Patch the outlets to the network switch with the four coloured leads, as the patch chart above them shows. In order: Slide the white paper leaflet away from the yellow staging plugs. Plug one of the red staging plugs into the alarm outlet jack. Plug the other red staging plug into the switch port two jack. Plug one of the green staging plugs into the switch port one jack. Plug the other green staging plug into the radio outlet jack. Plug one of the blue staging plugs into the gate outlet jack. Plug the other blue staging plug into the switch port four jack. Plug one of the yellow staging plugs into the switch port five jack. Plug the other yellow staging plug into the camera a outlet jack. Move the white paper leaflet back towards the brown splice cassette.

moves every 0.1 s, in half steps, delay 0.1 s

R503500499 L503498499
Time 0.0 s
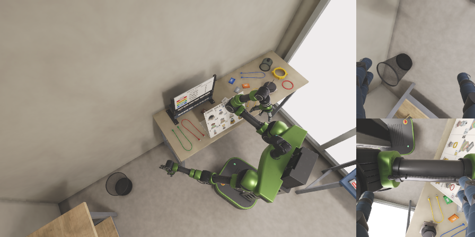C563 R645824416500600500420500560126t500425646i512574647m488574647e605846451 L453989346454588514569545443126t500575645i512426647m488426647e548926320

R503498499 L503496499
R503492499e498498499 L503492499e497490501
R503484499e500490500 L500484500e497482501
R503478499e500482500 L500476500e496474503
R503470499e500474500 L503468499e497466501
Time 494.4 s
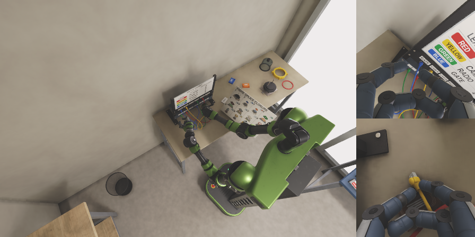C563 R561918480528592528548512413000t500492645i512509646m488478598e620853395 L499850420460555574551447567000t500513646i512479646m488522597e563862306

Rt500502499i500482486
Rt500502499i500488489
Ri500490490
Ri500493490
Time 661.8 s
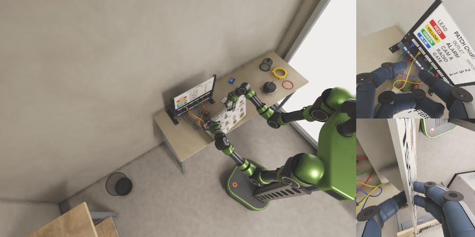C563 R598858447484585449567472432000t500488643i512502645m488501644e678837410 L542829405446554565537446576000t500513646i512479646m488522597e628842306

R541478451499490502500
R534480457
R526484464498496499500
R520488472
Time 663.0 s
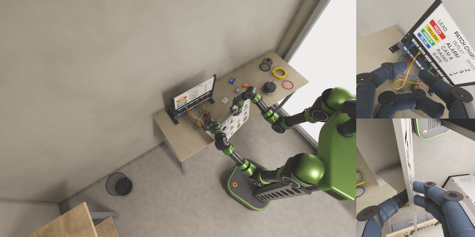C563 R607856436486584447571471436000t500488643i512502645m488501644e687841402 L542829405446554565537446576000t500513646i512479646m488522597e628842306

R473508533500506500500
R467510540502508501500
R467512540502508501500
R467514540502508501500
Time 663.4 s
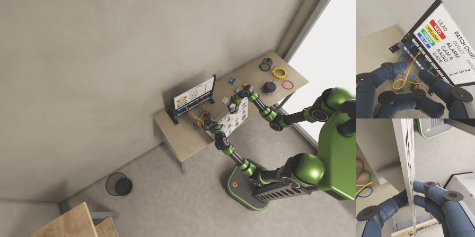C563 R602858441485584448569471434000t500488643i512502645m488501644e683839405 L542829405446554565537446576000t500513646i512479646m488522597e628842306

R467514540502508501500
R468516538502508501500
R471516537502508501500t500531481m500475482
R476516531
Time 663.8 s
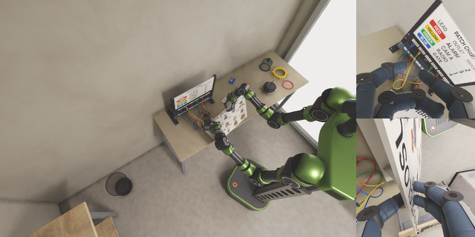C563 R596861448483584449566471430000t500488644i512503645m488501644e679837409 L542829405446554565537446576000t500513646i512479646m488522597e628842306

R482512523501504503500
R490506511501504503500
R498502504
hold
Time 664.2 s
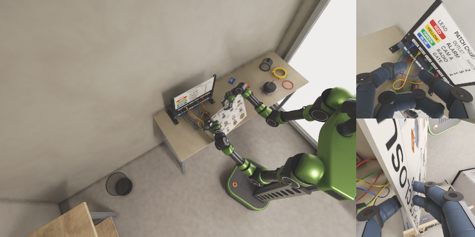C563 R592864453481584450563471428000t500488644i512503644m488500643e676835412 L542830405446554565537446576000t500513646i512479646m488522597e628842306

hold
hold
Rt500525486i500477486m500481488
Rt500509496i500492496m500493496
Rt500499500i500501500m500501500
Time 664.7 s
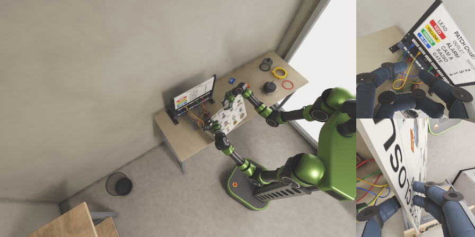C563 R592864453481584450563471428000t500488644i512502644m488500643e676835412 L542829405446554565537446576000t500513646i512479646m488522597e628842306

Rt500498500i500502500m500502500
Rt500498500i500503500m500503500
Rt500497500i500504500m500504500
Rt500487500i500519501m500519502
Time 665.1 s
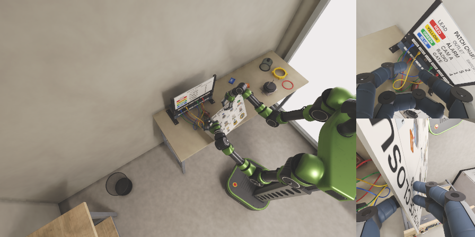C563 R592864453480584450563472428002t500484644i512505645m488502644e676835412 L542829405446554565537446576000t500513646i512479646m488522597e628842306

Rt500478501i500526502m500527503
Rt500483501i500523502m500525503
Rt500492501i500514501m500516501
Rm500508500
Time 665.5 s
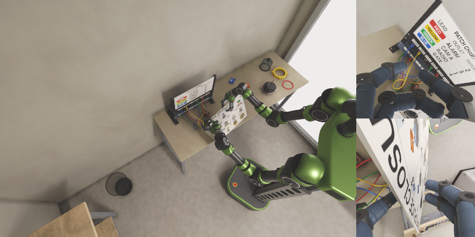C563 R592864453480584450563472428042t500467645i512526647m488525647e676835412 L542829405446554565537446576000t500513646i512479646m488522597e628842306

Rt500501500i500503500
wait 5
R501498498
R500494500
R495478506
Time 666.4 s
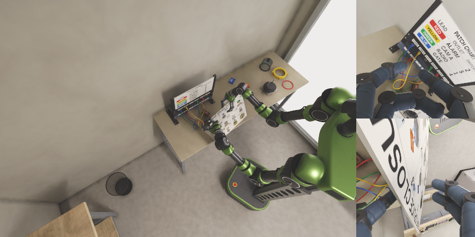C563 R592864453480584450563472428050t500466646i512533647m488533647e676835412 L542829405446554565537446576000t500513646i512479646m488522597e628842306

R487462514
R481444520
R480436524
R489430517
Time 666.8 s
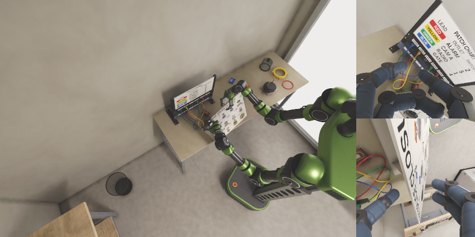C563 R590858455480584450563472428050t500466646i512533647m488533647e673833415 L542829405446554565537446576000t500513646i512479646m488522597e628842306

R505430507
R534434485
R561444465
R586458451
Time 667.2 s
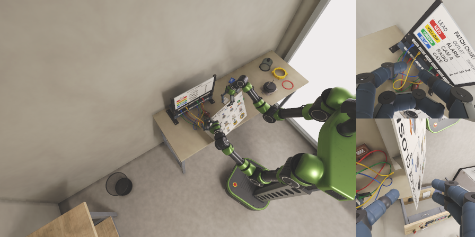C563 R590846457480584450563472428050t500466646i512533647m488533647e670830418 L542830405446554565537446576000t500513646i512479646m488522597e628842306

R598472445
R606480442
R603484443498498499500
R588486451
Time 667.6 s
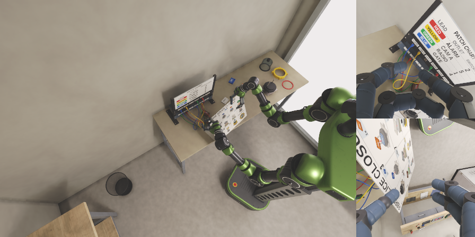C563 R606840448479584451563473427050t500466646i512533647m488533647e679836412 L542829405446554565537446576000t500513646i512479646m488522597e628842306

R567490463
R539494479
R518498491
hold
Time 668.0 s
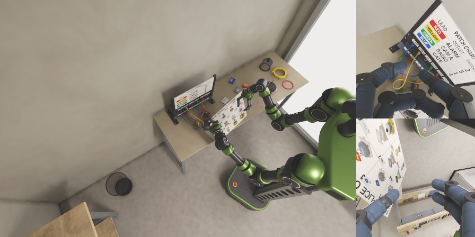C563 R619838441480584450563472428050t500466646i512533647m488533647e687840406 L542829405446554565537446576000t500513646i512479646m488522597e628842306

hold
hold
hold
hold
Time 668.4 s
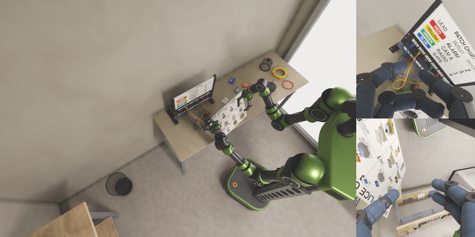C563 R619839441480584450563472428050t500466646i512533647m488533647e687840406 L542829405446554565537446576000t500513646i512479646m488522597e628842306

hold
hold
hold
hold
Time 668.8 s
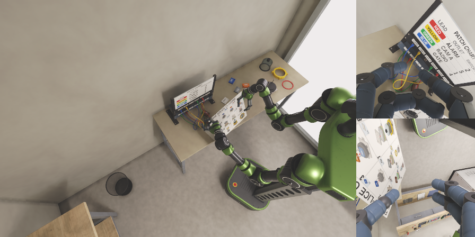C563 R619839441480584450563472428050t500466646i512533647m488533647e687840406 L542829405446554565537446576000t500513646i512479646m488522597e628842306

hold
hold
hold
hold
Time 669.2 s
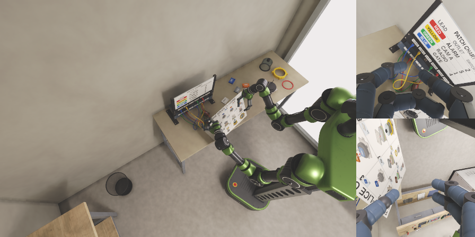C563 R619839441480584450563472428050t500466646i512533647m488533647e687840406 L542829405446554565537446576000t500513646i512479646m488522597e628842306

done
